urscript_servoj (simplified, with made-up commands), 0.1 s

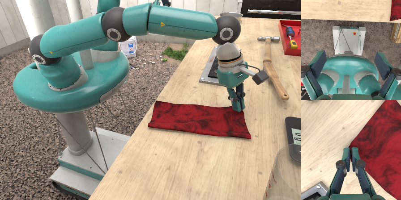R joints -7 67 34 -22 65 49, 734 -152 887, 30 2 -95, -58 -79 -20, 3. L joints -39 31 77 -16 85 42, 439 -17 1078, 0 0 -100, 0 -100 0, 96. Torso joints 489. Camera 706 -722 1281, -34 74 -57, 92 39 -5
right: servoj([-0.1204, 1.1607, 0.6016, -0.3911, 1.1279, 0.8497])
right: rq_move(247)
left: servoj([-0.6783, 0.5464, 1.3449, -0.2708, 1.4787, 0.7346])
left: rq_move(0)
set_torso([0.489])

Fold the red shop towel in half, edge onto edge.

right: servoj([-0.1225, 1.1672, 0.5722, -0.3848, 1.1503, 0.8333])
right: rq_move(184)
